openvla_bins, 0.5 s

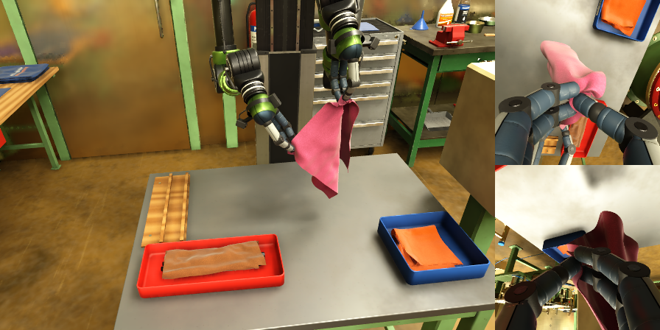R 106 -48 920, 60 76 26, 24 -48 85, 0, tips 0 -4 146, 12 5 147, -12 5 148. L 233 -165 876, 8 91 41, 24 38 -89, 0, tips 0 4 142, 12 -7 145, -12 -7 145. Base. Camera 1560, -4 -84 -54

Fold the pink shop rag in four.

117 100 122 131 104 150 1 128 128 128 128 128 128 128 128 128 139 136 134 129 140 138 0 128 128 128 128 128 128 128 128 128 128 128 128
